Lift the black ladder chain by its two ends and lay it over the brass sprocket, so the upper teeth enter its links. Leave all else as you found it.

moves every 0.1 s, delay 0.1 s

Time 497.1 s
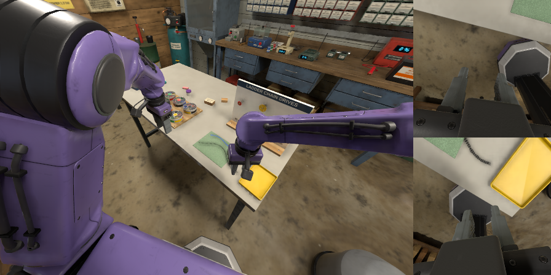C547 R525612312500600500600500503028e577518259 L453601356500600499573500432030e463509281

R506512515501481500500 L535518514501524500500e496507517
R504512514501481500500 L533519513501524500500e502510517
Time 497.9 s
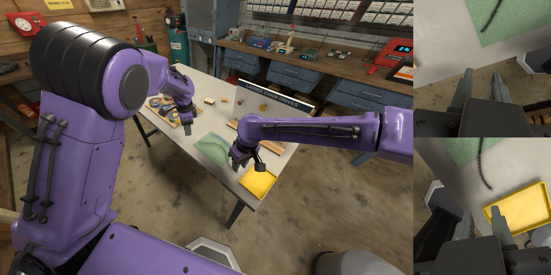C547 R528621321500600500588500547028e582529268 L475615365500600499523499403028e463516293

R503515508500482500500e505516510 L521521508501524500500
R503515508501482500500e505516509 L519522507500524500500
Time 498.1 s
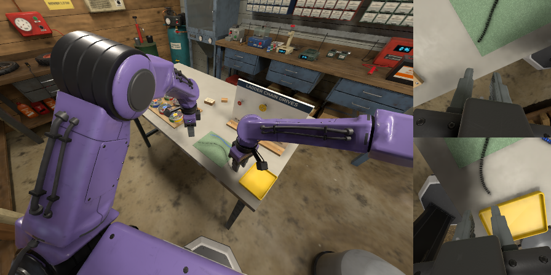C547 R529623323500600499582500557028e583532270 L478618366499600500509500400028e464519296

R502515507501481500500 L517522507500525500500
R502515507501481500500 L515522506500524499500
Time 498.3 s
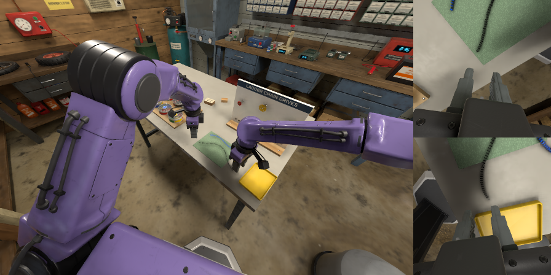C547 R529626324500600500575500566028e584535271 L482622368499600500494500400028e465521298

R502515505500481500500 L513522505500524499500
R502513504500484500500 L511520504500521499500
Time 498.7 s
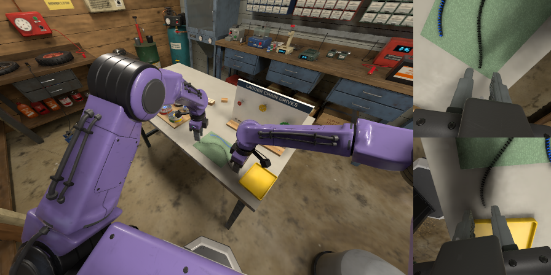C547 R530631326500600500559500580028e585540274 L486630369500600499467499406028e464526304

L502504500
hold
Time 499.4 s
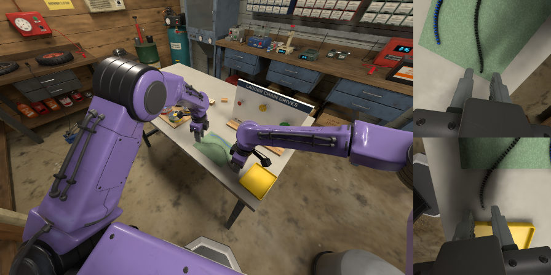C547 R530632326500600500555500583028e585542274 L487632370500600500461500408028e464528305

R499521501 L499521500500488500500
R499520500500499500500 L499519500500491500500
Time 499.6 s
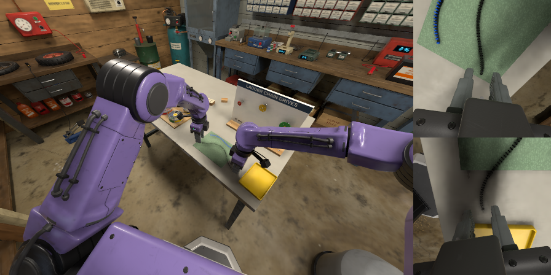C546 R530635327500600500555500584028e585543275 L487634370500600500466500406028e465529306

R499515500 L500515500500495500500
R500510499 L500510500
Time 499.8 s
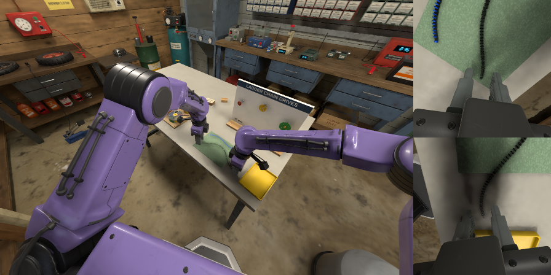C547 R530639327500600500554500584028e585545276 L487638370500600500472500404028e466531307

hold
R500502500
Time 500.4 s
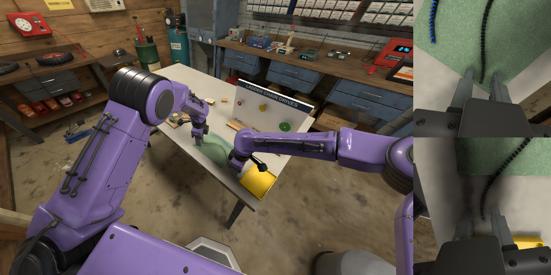C546 R530641327500600500554500584028e584546277 L487640370500600500474500403027e467533308

R500499501500500500493 L500499500500500500493
R500499500500500500493
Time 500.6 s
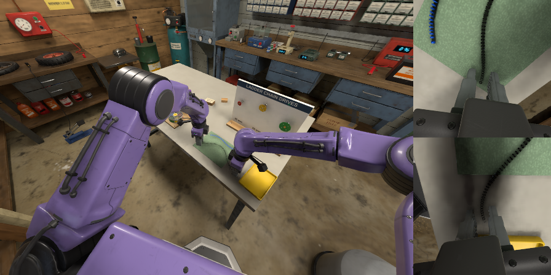C547 R529641326500600500554500584017e584546277 L487640370500600500474500403014e467533308

R500500500500500500493 L500500500500500500495
R500500500500500500494
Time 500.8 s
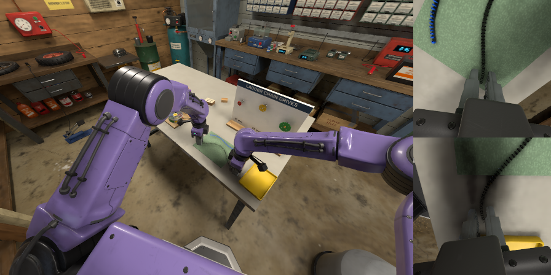C547 R529641326500600500554500584010e584546277 L487640370500600500474500403007e466533308

R500500500500500500496 L500500500500500500497
R500500500500500500497
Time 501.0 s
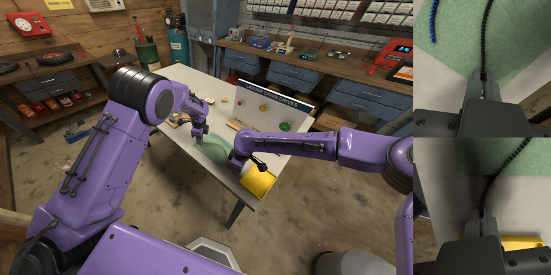C547 R530641327500600500554500584004e584546277 L487640370500600500474500403004e466533308

hold
hold
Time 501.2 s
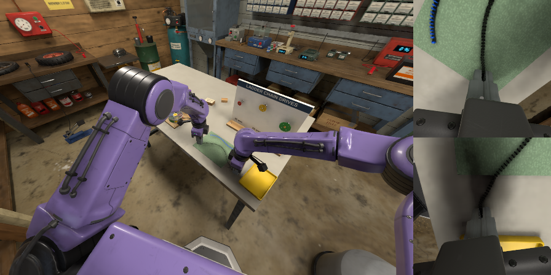C547 R529641327500600500554500584004e584546277 L487640370500600500474500403004e466533308

R504493504503501499497 L504493504501501498497
R509485509506502498504 L509485509503502495500
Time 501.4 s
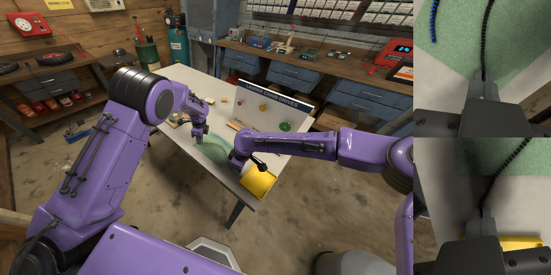C547 R530641327500600500554500584004e584546277 L487640370500600500474500403004e466533308

R517471516510504497500e509481487 L516471516507503492500e492488494
R523461520513505496500e511476481 L522461520509504489504e490484492
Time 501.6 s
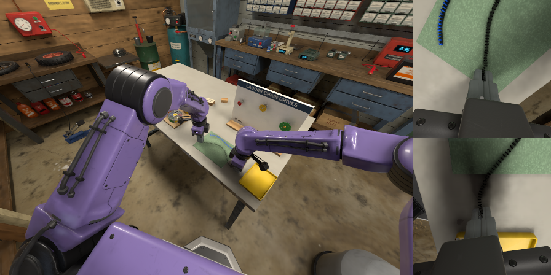C547 R531638328501600504555496583004e585544276 L489637372503600502473503404003e466532307

R528452522516506496500e513472476 L527452522510505487500
R530448521517506496500e512471474 L529448522510506486500
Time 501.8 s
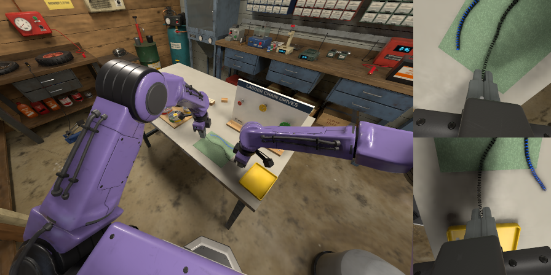C547 R536631332504599512558488581004e587541273 L493630375510599507471510405004e464529306

R532446521517507495500e512472472 L529446522511506486500
R532445520516507495500e511474472 L529445521511505486500
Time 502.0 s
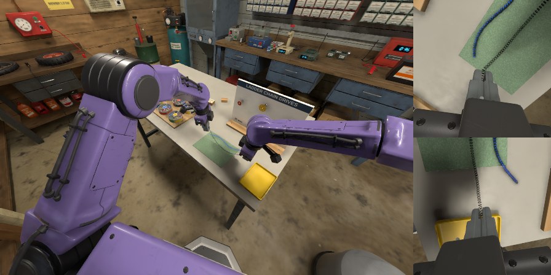C547 R541622336507597522560478577004e589535269 L498621379518597513469518407004e461526305

R533445519516507495500e511477471 L530445520511505486500
R534445518516506495500e511480471 L531446519511505486500
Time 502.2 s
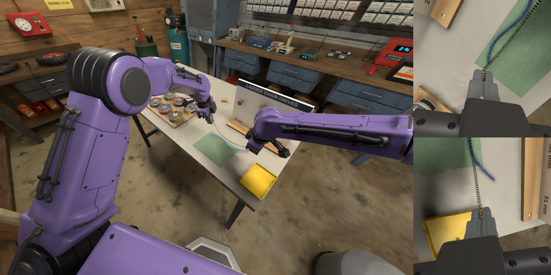C547 R546612339511594531562469572004e591531264 L503612383527595518468527409004e459524304

R535446518517506495500e510483472 L532447519511506486500
R535448517517507495500e510485473 L532449519511506486500
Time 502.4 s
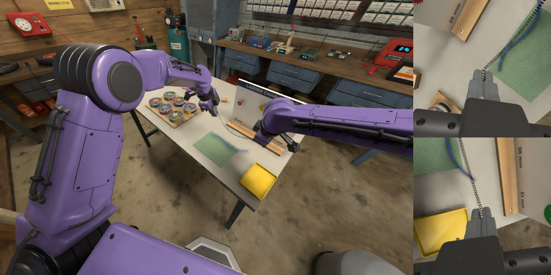C547 R552602342515591540564461566004e593527259 L508602386535591523467535412004e456522303

R536452517517507495500 L531452519511506486500
R537455517517507495500 L532456519511505486500
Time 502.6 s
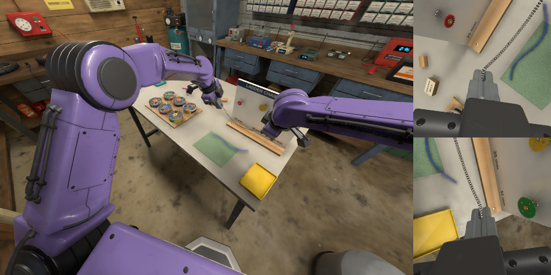C547 R558593345519585548565452559004e595525254 L514593390543586528467544416004e454521303

R538460518516506495500 L533461520510505486500
R537465518516506496500 L534466520510505486500
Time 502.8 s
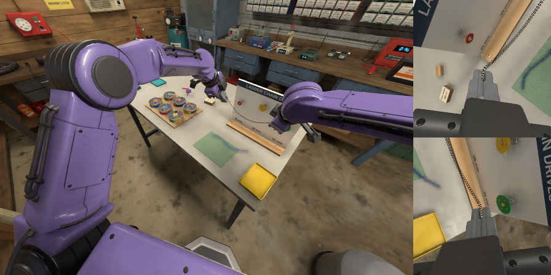C547 R563588347522581554566447553004e596523250 L518587392549582531468549419004e453521303

R536473517515506496500e509500489 L532473519510505487500
R532480516515506496500e508502492 L529481518510505488500
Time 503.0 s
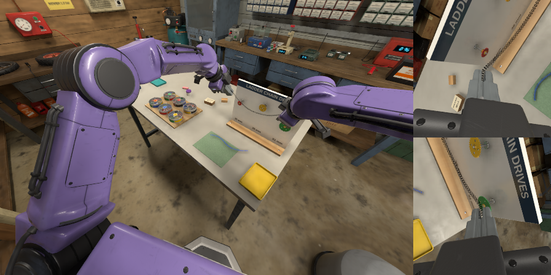C546 R572580351527574562566439543004e597522247 L525580396558574534470558424004e453523305

R528487514513505496500 L524488515508504490500
R522492512510504497500 L520493513507503491500
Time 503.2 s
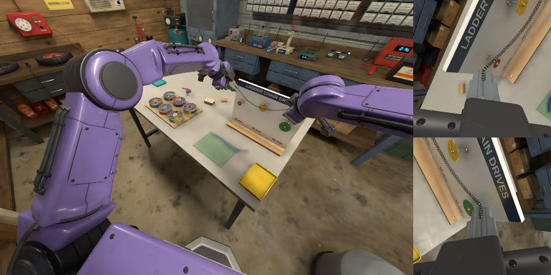C547 R577577354531567567566434536004e599522245 L530577399564568536472564429004e452525308

R516496510507503498500 L515496510505502493500
R512498507505502498500 L510499507
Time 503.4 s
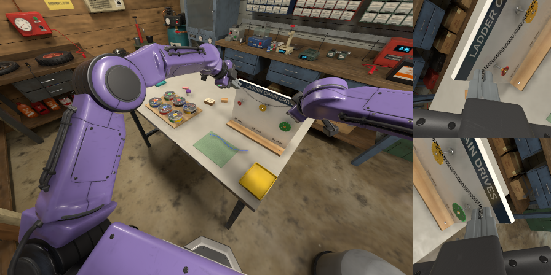C547 R581575356534563570566431530004e600523245 L534575401568563537475568431004e452528310

R507499504504501499500 L506499505502501497500
R504500502 L504500502
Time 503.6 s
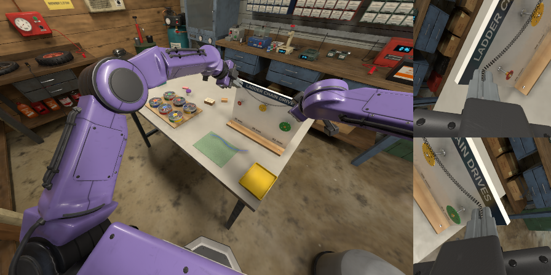C547 R583575357535560571565429527004e600523245 L535575403570561538476570433004e453530311

R502500500
R501500500
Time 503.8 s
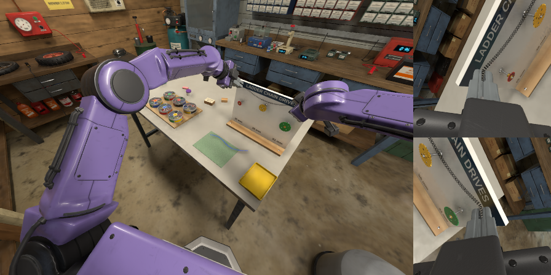C547 R583575358535559572565429526004e600523245 L536575403571560538476571433004e453531312

hold
hold
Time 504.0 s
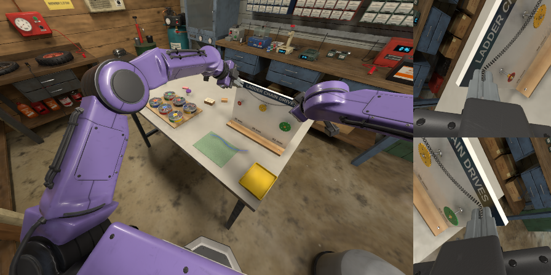C547 R584575358535559572565429526004e600523245 L536575403571560538476571433004e453531312

hold
hold
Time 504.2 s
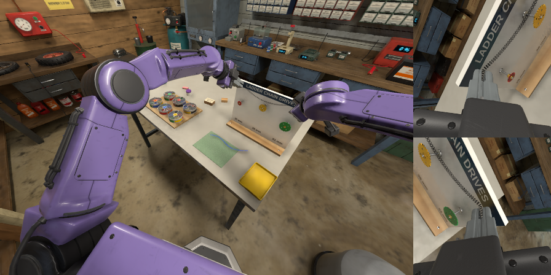C547 R584575358536559572565429526004e600523245 L536575403571560538476571433004e453531312

hold
hold
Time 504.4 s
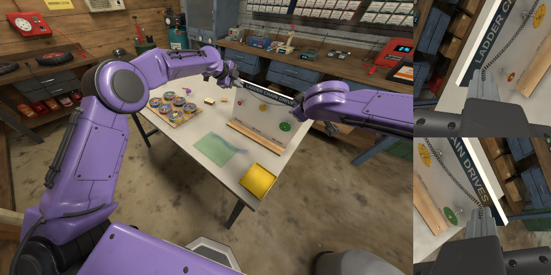C547 R584575358536559572565429526004e600523245 L536575403571560538476571433004e453531312

hold
hold
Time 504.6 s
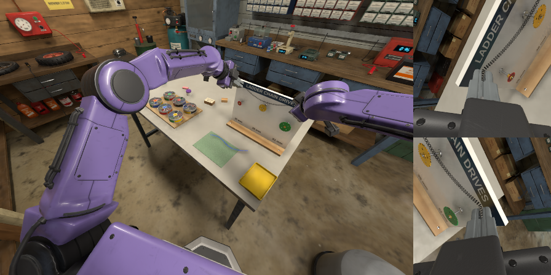C547 R584575358536559572565429526004e600523245 L536575403571560538476571433004e453531312

hold
hold
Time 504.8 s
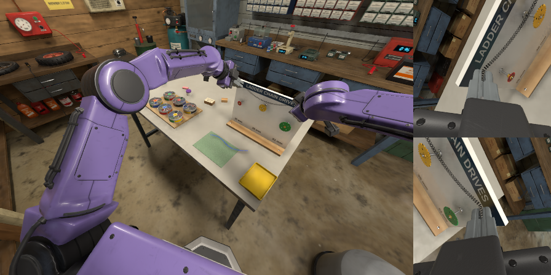C547 R584575358536559572565429526004e600523245 L536575403571560538476571433004e453531312

hold
hold
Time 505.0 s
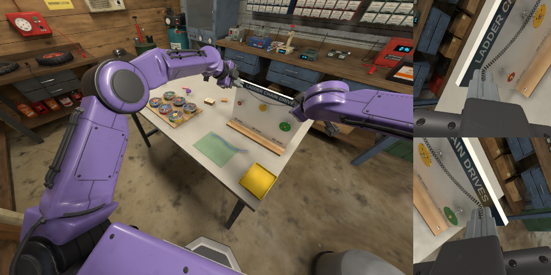C547 R584575358536559572565429526004e600523245 L536575403571560538476571433004e453531312

hold
hold
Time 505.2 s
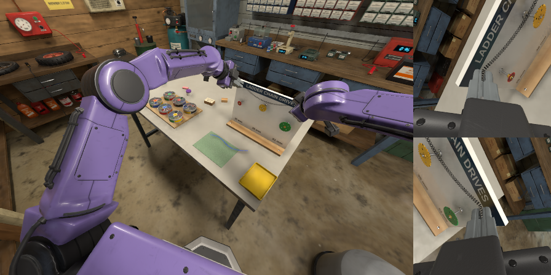C547 R584575358536559572565429526004e600523245 L536575403571560538476571433004e453531312

hold
hold
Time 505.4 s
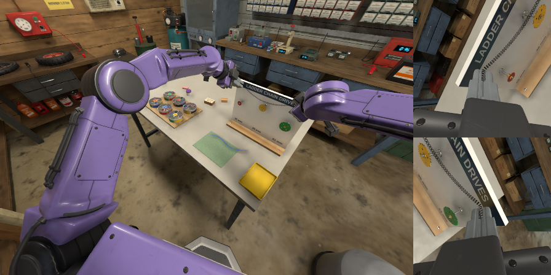C547 R584575358536559572565429526004e600523245 L536575403571560538476571433004e453531312

hold
hold
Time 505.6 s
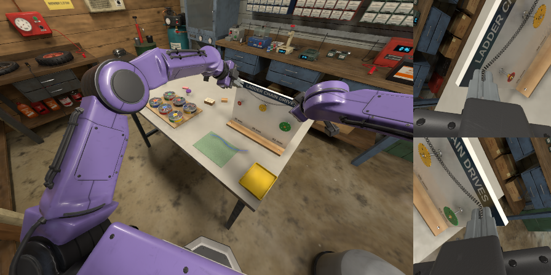C547 R584575358536559572565429526004e600523245 L536575403571560538476571433004e453531312

hold
hold
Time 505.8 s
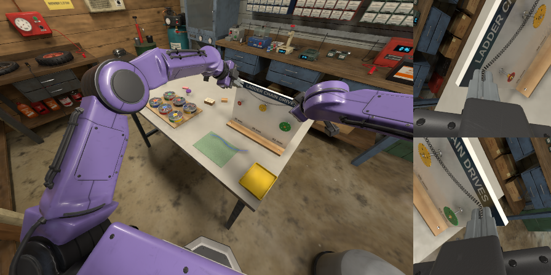C547 R584575358536559572565429526004e600523245 L536575403571560538476571433004e453531312

hold
R500501499 L501500500501500500500
